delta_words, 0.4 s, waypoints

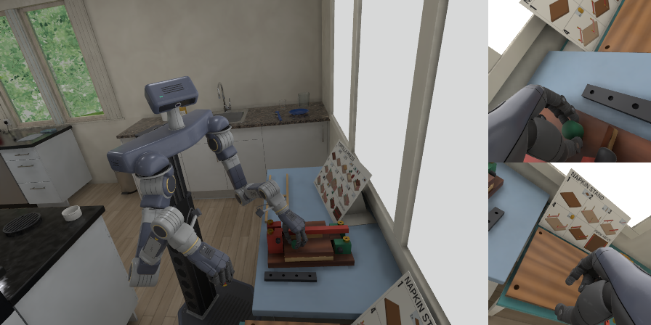R -154 645 570, 0 100 0, 95 0 -32, 18, tips 15 24 125, 16 69 125, 7 44 74, -10 40 66, -22 39 59. L 98 791 847, 0 100 -1, -75 1 67, 22, tips 15 -30 124, 25 -64 126, 6 -70 125, -10 -40 66, -21 -39 59. Base. Camera 887, -6 43 90, 99 13 0

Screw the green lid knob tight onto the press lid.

R right 1 away 1 tipaway 0 close 1t500499500i500500500m500500500r500500500l500500500 L right 2 down 1 away 3 tipaway 1 cw 34 close 17t501489497i498507498m500505499r500500497l501499497 B500500500
